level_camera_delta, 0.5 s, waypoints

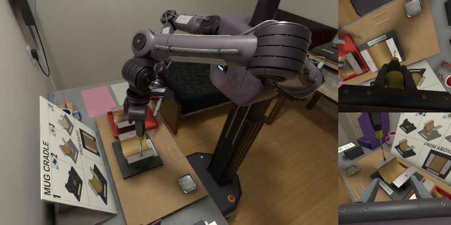R -55 565 623, -24 46 -85, -96 0 27, 70. L -61 479 446, 0 100 0, -4 0 -100, 29. Base. Camera 735, 5 67 74, 100 -8 0

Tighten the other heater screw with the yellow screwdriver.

R500500500 L500502500500632500471 B500500500
